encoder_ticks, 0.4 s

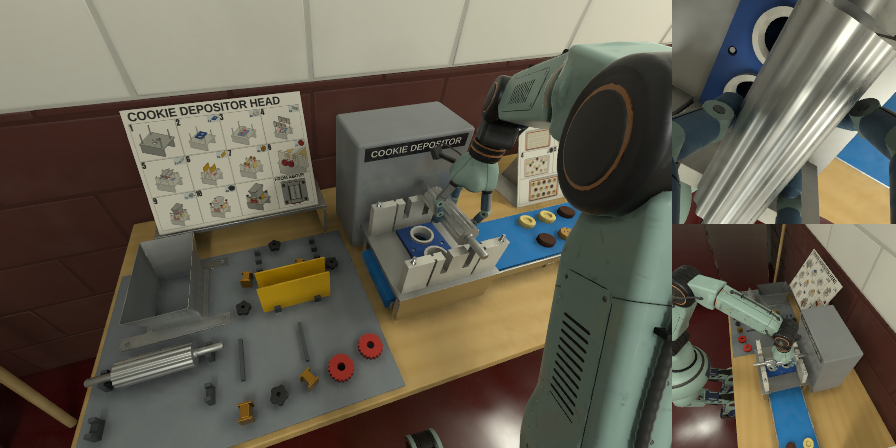R joints 29 17 87 13 70 56, 441 -206 992, 0 14 -99, 1 -99 -14, 58, tips 0 -37 151, 30 22 149, -29 22 149. Torso joints 184. Base. Camera 56 186 1437, 68 -21 -70, -29 -96 0
2381,2246,3038,2196,2848,2683,58,0,-37,151,30,22,149,-29,22,149,184,0,0,2048

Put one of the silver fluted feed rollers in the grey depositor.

2380,2251,3052,2199,2830,2678,42,0,-16,145,31,11,148,-32,11,148,185,0,0,2048
